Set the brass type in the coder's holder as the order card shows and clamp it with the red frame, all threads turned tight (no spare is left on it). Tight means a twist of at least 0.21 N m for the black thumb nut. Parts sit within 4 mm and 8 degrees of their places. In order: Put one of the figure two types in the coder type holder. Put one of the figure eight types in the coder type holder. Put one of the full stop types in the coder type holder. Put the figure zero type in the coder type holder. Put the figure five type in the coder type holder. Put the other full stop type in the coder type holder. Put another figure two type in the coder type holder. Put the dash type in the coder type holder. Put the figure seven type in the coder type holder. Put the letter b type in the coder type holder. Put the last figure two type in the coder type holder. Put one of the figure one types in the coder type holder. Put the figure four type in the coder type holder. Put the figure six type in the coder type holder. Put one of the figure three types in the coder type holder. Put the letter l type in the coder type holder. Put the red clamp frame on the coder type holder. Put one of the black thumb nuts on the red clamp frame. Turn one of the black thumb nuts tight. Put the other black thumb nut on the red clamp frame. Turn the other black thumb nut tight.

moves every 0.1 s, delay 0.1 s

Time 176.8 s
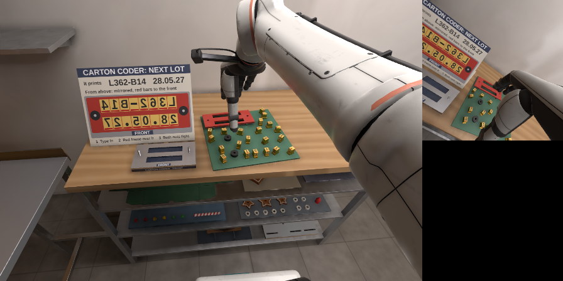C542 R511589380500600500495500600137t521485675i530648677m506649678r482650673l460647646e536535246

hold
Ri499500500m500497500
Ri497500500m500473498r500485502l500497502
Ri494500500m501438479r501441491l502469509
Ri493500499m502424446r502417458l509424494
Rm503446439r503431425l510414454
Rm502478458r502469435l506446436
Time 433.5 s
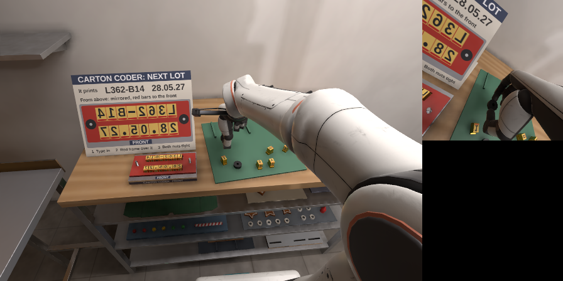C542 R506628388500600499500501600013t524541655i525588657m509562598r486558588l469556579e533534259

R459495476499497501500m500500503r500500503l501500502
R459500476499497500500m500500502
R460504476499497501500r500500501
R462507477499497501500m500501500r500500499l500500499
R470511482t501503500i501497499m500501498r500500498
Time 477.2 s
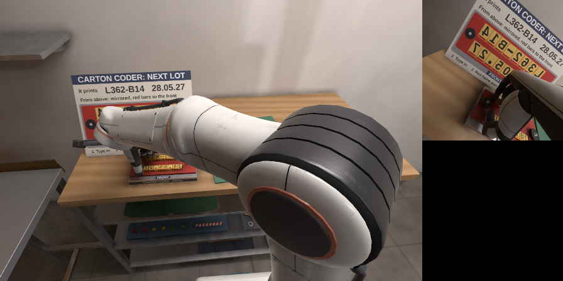C542 R437639372499600496493504600020t524538655i524595656m509562605r486557594l470556584e516536277

R470499483t506506499
R494499471t504507498
R525498479t501502500
R542498500
R534501517
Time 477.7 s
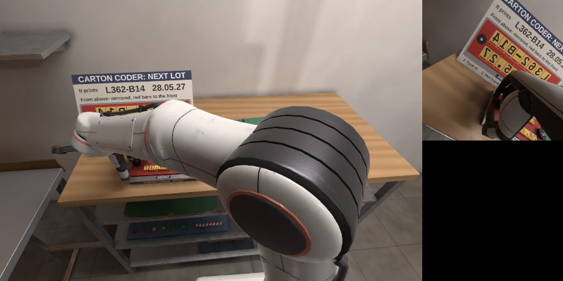C542 R430639365499600497493503600021t525538654i524598658m509562605r486557594l470556584e515537276

R509501523t499499500i500495498
R478500519i500499499
R461500504
R470499484t506506499
R493499471t505508498
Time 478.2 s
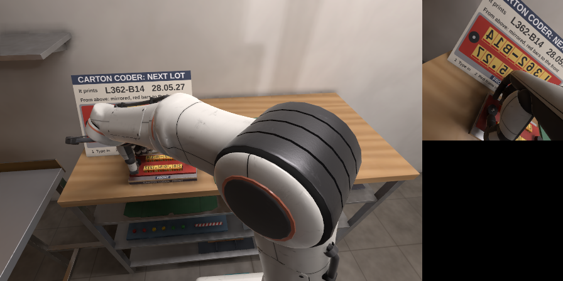C542 R427639372499600496493504600023t522535655i524595656m509562605r486557594l470556584e510538280

R525498480t501502499
R542498499
R534501517t499499500
R509501524t499499501i500495499
R478500519i500499500
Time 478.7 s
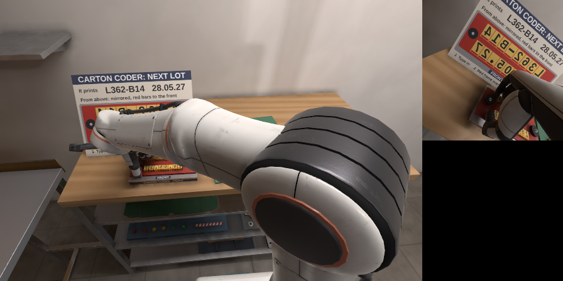C542 R437639369499600496493504600020t524538654i524596656m509562605r486557594l470556584e518536275

R461500504
R469499483t506506499
R494500471t505507498
R525498479t501502499
R542498500
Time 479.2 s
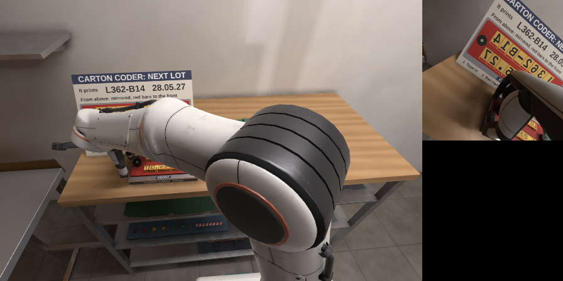C543 R427640366500600496494504600020t524538654i524595656m509562605r486557594l470556584e512538278

R534501518t499499500
R510501524i500495498
R478499518i500499500
R461499504
R470499484t505506500
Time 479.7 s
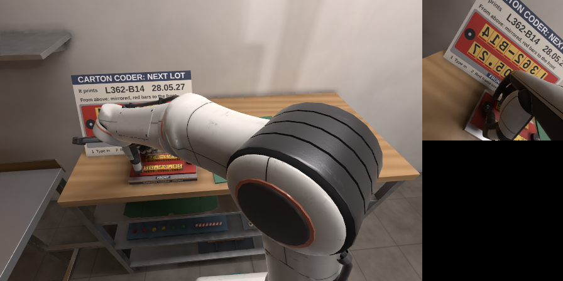C542 R434639373499600495494505600025t519533655i524595656m509562605r486557594l470556584e513537279

R493501471t504507499
R524499479t501502500
R540498498
R525500509t500499500
R499500509i500494498
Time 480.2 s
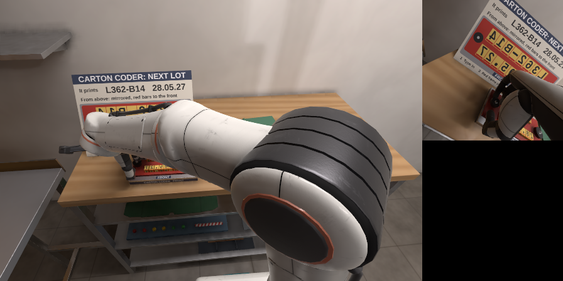C542 R434639366499600497493503600021t524539655i524600658m509562605r486557594l470556584e517536275

R490500506
R497500502i500499500
Ri500501500
hold
R502499501
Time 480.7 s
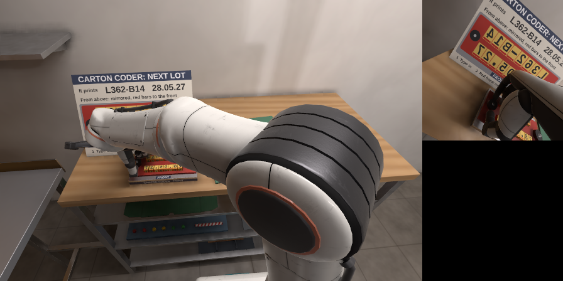C542 R433639369499600496494504600020t524538655i524595656m509562605r486557594l470556584e515537277

R509499508
R513499515
R491499512
R465499502t500501500
R469499483t504506499
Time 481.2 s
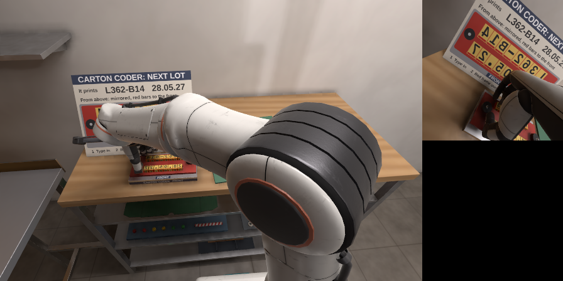C542 R432639373499600495494505600027t519532656i524596656m509562605r486557594l470556584e511538280

R493501471501500500500t504508498
R524499480t501502499i500499500
R541498500
R532501517t500499501
R509501524i500495499
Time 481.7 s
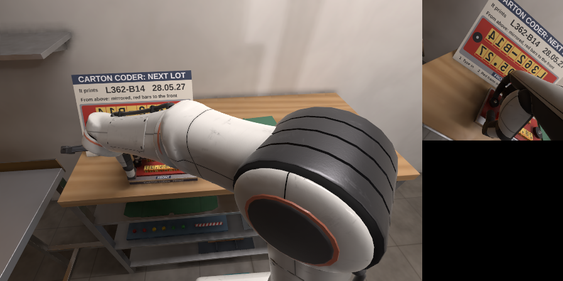C542 R437639367499600497493503600020t525539654i524597657m509562605r486557594l470556584e518536275

R477500518i500499500
R460499504
R469498484t505505499i500501500
R493500471t505508498
R524499479t501502499
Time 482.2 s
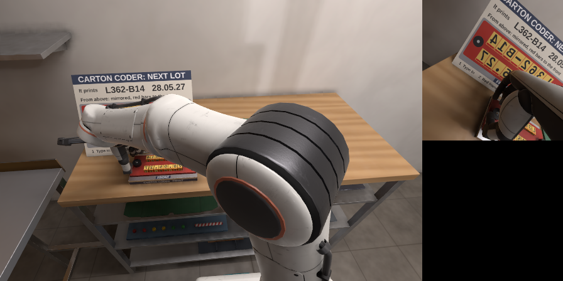C543 R427639370499600496493504600021t524537655i524595657m509562605r486557594l470556584e511538280

R541499501
R533501518t499499500i499496499
R509500524i500495498
R478499519
R461500504
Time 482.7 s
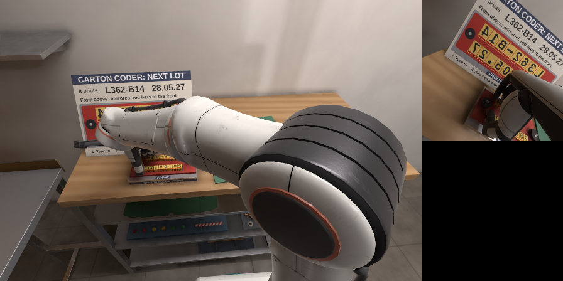C542 R436639373499600496493504600021t523536655i524595656m509562605r486557594l470556584e514537279

R468499487i500500501
R493501477t506508499i500501501
R524499484t501502500
R541498500
R531499515t499499500
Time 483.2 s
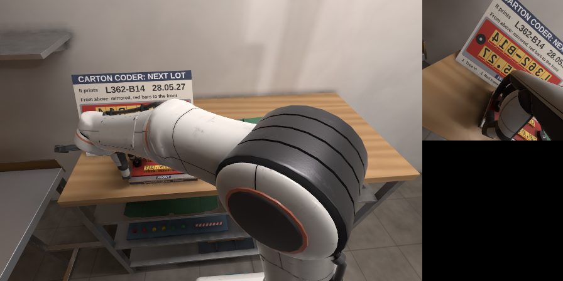C542 R431639367499600497493503600019t525539655i524596657m509562605r486557594l470556584e514537277

R506500519
R477500515
R461499503
R469498485
R488500474t513508498
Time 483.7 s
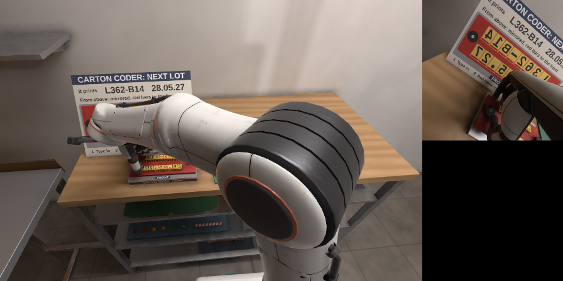C542 R430639373500600495493505600026t510532656i524596657m509562605r486557594l470556584e511538280

R521502484t506504499
R539499500t502501500
R523499507t500499500
R497500506t499499500i500498499
R489499504
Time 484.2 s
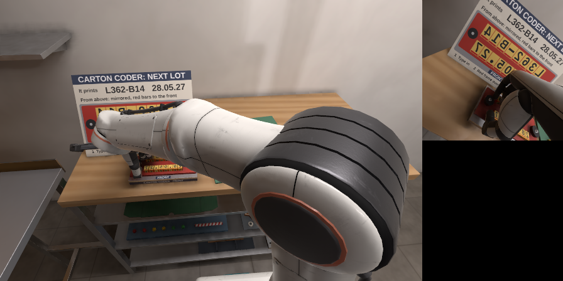C542 R436640368498600496493503600020t525539654i524596657m509562605r486557594l470556584e517536275

R496499501
hold
hold
R501499499500492500500
R501499500500484500500
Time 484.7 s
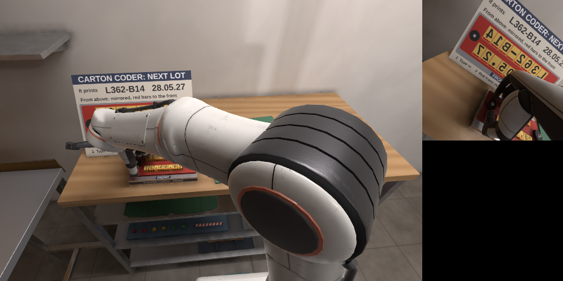C542 R434639369499600496491504600020t524538654i524596656m509562605r486557594l470556584e516536277

R501499500500482500500
R501500500500481500500
R500500500500481501500
R501500500500482501500
R501499500500490501500
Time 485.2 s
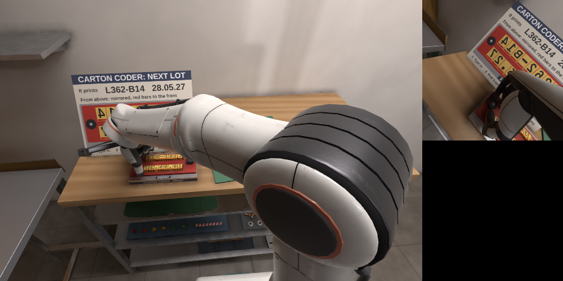C542 R433640369502600496460504592020t524538654i524596656m509562605r486557594l470556584e519536276

R501499500500497501500
hold
hold
Rt500502500i500497500
Rt500508500i501492500
Rt500511500i501489500
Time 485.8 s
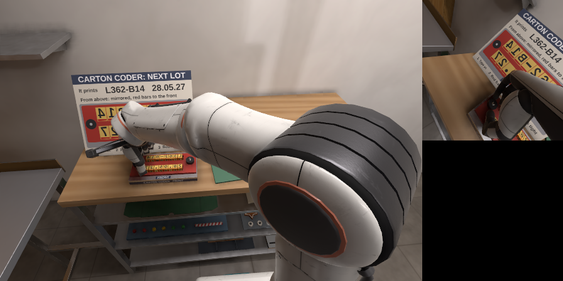C542 R433640369501600497452504588018t524539654i524594656m509562605r486557594l470556584e520536276

Rt500500499i500499499
Rt501503497i501494496m500500497r500500497l500500498
Rt502511494i503487492m500499495r500500496l501500496
Rt502517493i504482491m500500495r500500496
Rt501514494i503484492m500500495r500500496l501501496
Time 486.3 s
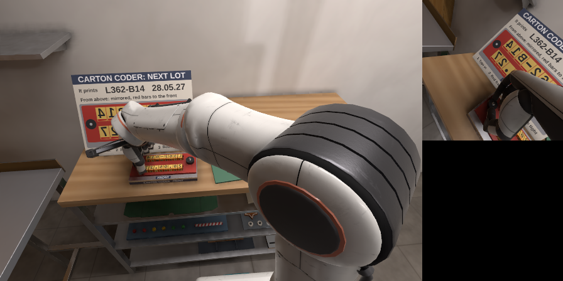C542 R433640369501600496452504588009t525545653i525590655m509562602r486557591l470556582e519536276

Rt502517493i503481491m500500496r500500496l501501496
Rm500500496r500500496
Ri503480491m500500496r499501496l500501497
R501499499500501500500t502517493m500500496r499501496l500501497
R501499498500508500500m500500496r499501496l500501497
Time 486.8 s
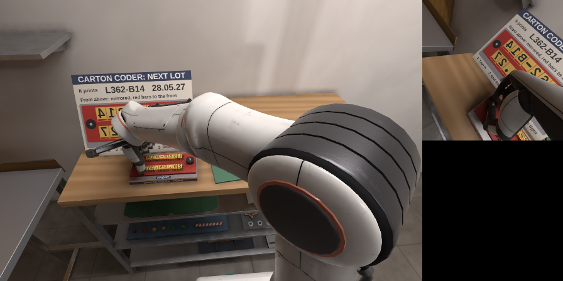C542 R433640369501600497452504588009t525546653i525589656m509562594r486557584l470557576e519536276

R502499498500516500500m500501496r500501497l500501497
R502499498500519500500
R502500498500520499500m500502498r500502498l500501498
R502500498500520499500
R502500499500519499500
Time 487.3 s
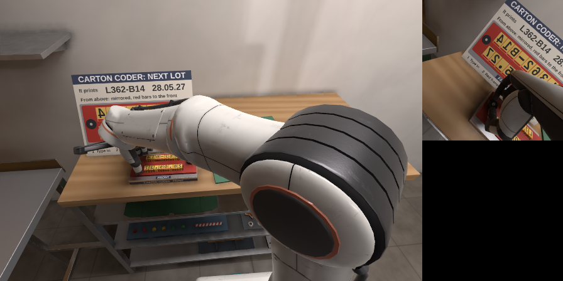C542 R433640369500600496476504597009t522546653i525589657m509563590r486558580l469559573e517536276

R503500499500513499500t506517493r499502499
hold
hold
R503500499500509500500
R503500498500518500500
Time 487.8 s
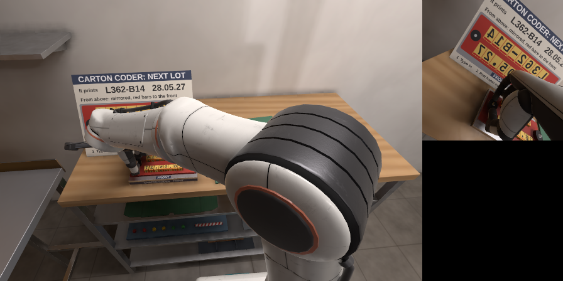C542 R433640369500600496495504600010t521546653i525589657m509564589r485561579l469559572e514537278

R502500498500521500500
R502500498500520500500t508518492
R502500498500513500500
R502500499
hold
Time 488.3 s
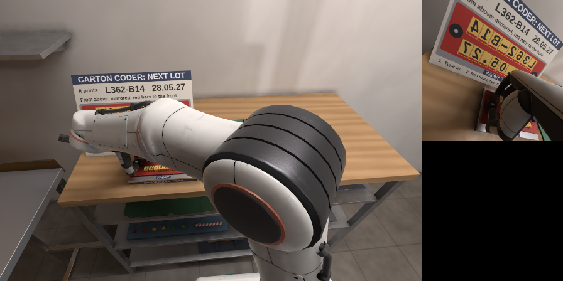C542 R433640369498600496522504597010t520546654i525589656m509564589r485561579l469559572e510538280

R500500499
R500500499500502499500
R500500499500508499500
R500500499501513500500t509518492i504482491
R499500499501510500500
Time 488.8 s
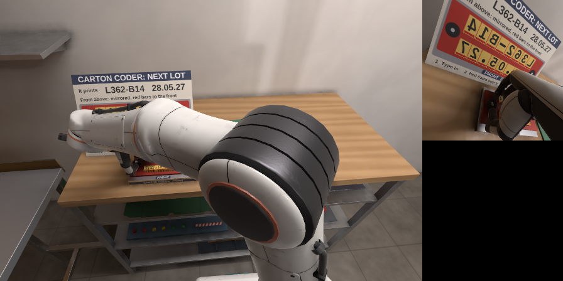C542 R434640369499600496528505596009t520546654i525588656m509564589r485561579l469559572e508539280

hold
hold
R498500500500501500500t507514494i501486493
Rt503505498i500495498
Rt500499500i500501500
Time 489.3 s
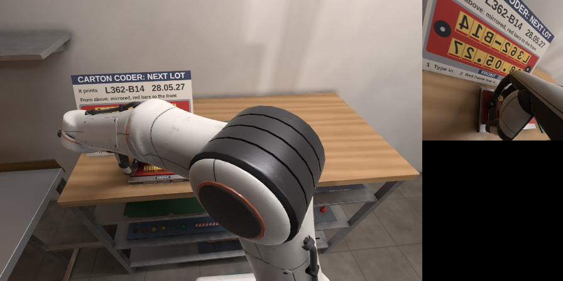C542 R434640369498600496536504593009t520546654i526588656m509564589r485561579l469559572e506540281

Rt501498500
Rt501498500i500502500
Rt501497500i500502500
Rt501494501i500505500m500499502r500499502l500499502
Rt503494501i499505500m500499508
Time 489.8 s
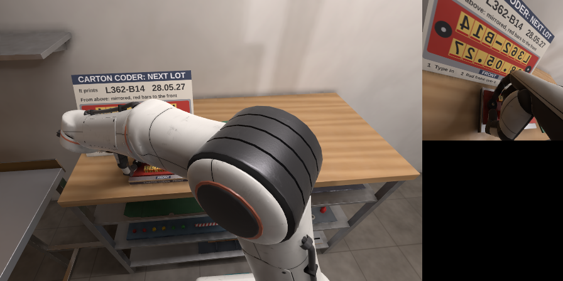C542 R433640369498600496536504593014t520543653i526592656m509564589r485561579l469559572e506540281

Rt503496501i498504500m500499508r500497509l500499506
Ri498501500m500500509r500498506l502496506
Rt502500500m500499508l501498508
Rm500499507r500498504
Rr500498504l500501504
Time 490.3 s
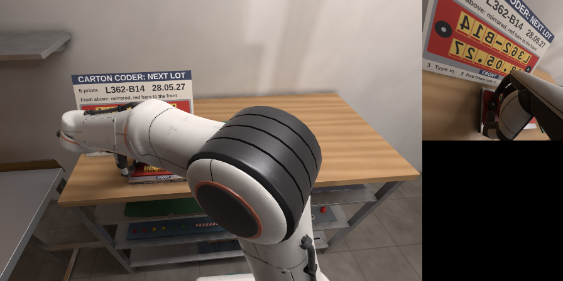C542 R433640369498600496536504593020t524538655i524596656m509562603r486557588l469556582e506540281

Rr500499504
Rr500500503l501500502
R501499499500499500500r500501502l501499501
R501498500500492500500r500501502
R501497500500485500500
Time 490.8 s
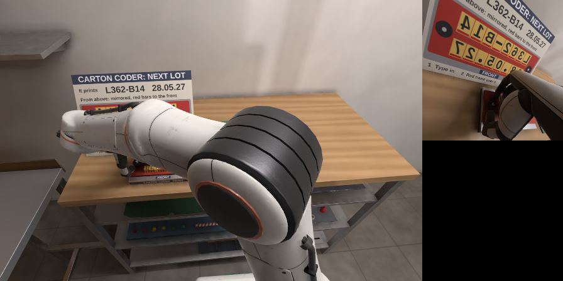C542 R433640369499600496532504595020t524538654i524596656m509562605r486556593l470555584e507539281

R502496500500482500500
R501497500500482501500
R501498500500481501500
R502498500500481501500
R501498500500481501500
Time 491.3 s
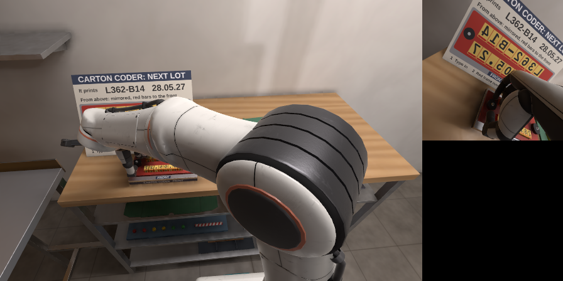C542 R433639369500600496496504600020t524538654i524596656m509562605r486557594l470555584e514537277

R501499500500481501500
R501498500500481501500
R502499500500481501500
R501499500500482501500
R502499500500483501500
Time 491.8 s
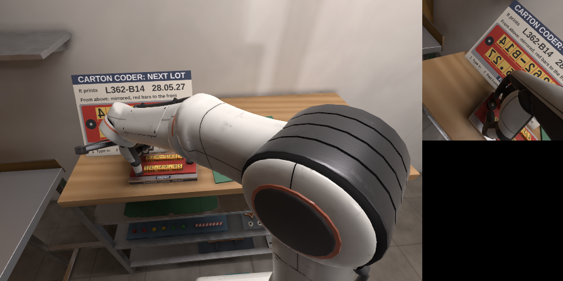C542 R433639369502600496461504592020t524538654i524596656m509562605r486557594l470555584e519536276

R501499500500489501500
hold
R501500499500500501500
hold
R501499500
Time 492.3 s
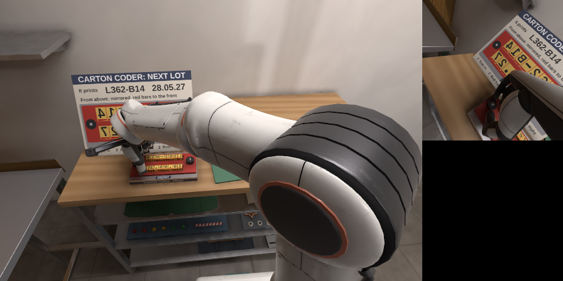C542 R434639369502600496452504587020t524538654i524596656m509562605r486557594l470555584e520536276

hold
R501501499
R501503499
hold
hold
R501500499
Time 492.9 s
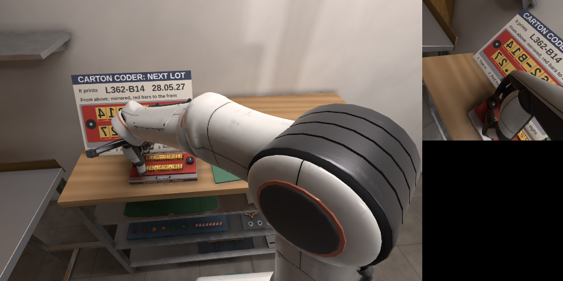C542 R433640369501600496452504588020t524538654i524596656m509562605r486557594l470555584e519536276

hold
Rt500503500i500497500
Rt500508500i501492500
Rt500511500i501488500
Rt500500499i500499499
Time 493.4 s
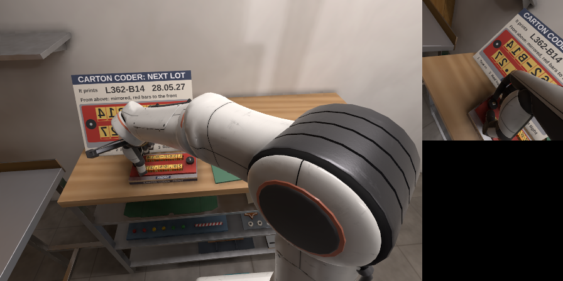C542 R433640369501600496452504588016t524541655i524593657m509562605r486557594l470555584e519536276

Rt501503497i501494496m500500498r500501497l501501498
Rt502511494i503487492m500500495r500500496l501501496
Rt502517493i504482491r500500496
R501498499500500501500i503483492m500500495r500500496l501501496
Rt501517493i503481491m500500496r500500496l501501497
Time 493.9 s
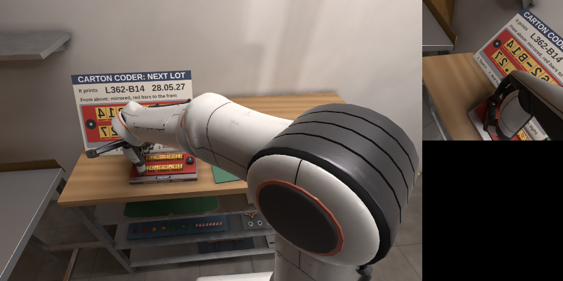C543 R433640369501600496452504588010t525545653i525590655m509562601r486557590l470556581e519536276

Rm500500496r500501496l501501497
R501498499500500500500m500500496r500501496l500501497
Rm500500496r500501496l500500497
R501498499500501500500m500500496r500501496l500501497
R501498499500508500500m500501496r499501497l500501497
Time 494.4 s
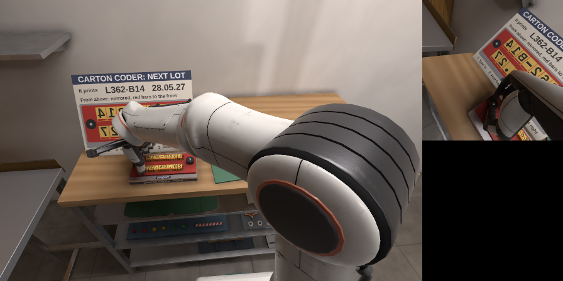C542 R434640369501600496452504588009t525546653i525589655m509562594r486558584l470558576e519536276

R501498499500515500500
R501498499500518500500t502517493m500502498r499502498l500501498
R501498499501519500500
R501498499501519499500t504513495i502485494m500501498r500502498
R502498499500518499500m500500499r500502499
